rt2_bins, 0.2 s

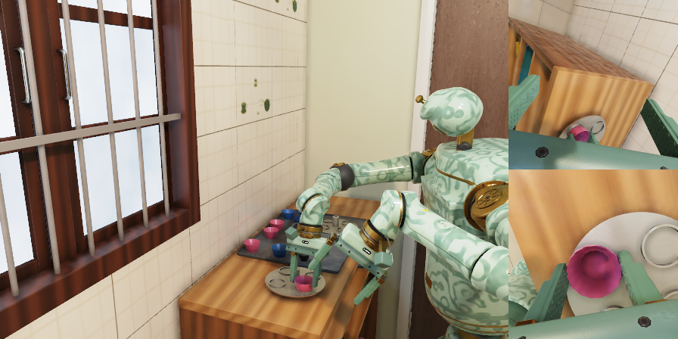R 511 95 48, 10 23 -97, 93 -37 0, 54. L 441 313 164, 56 -8 -82, 82 -12 57, 110. Base. Camera 505 1149 609, 13 -96 -23, -99 -13 -1

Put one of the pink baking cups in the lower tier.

0 128 128 128 128 128 128 95 128 128 128 128 128 128 0 128 128 128
